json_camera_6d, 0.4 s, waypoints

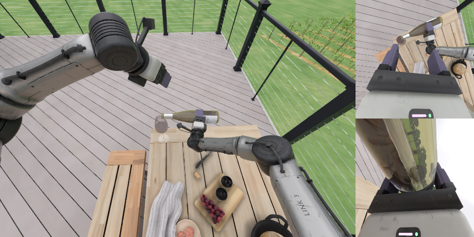R 117 -14 765, 13 -81 58, 6 -58 -82, 75. L -68 -131 415, 31 6 95, 86 42 -30, 68. Base. Head 4 54. Camera 1640, 0 -58 -81
{"right": {"position": [0.117, -0.014, 0.765], "rotation": [-0.990, -0.141, 0.027, 0.060, -0.576, -0.815], "gripper": 0.075}, "left": {"position": [-0.068, -0.131, 0.415], "rotation": [0.417, -0.906, -0.079, 0.856, 0.420, -0.301], "gripper": 0.068}, "base": [0.000, 0.000, 0.000], "head": [0.062, 0.948]}

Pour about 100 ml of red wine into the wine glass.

{"right": {"position": [0.117, -0.018, 0.759], "rotation": [-0.991, -0.124, 0.050, 0.031, -0.580, -0.814], "gripper": 0.065}, "left": {"position": [-0.067, -0.132, 0.415], "rotation": [0.413, -0.908, -0.072, 0.859, 0.414, -0.300], "gripper": 0.068}, "base": [0.000, 0.000, 0.001], "head": [0.046, 0.951]}
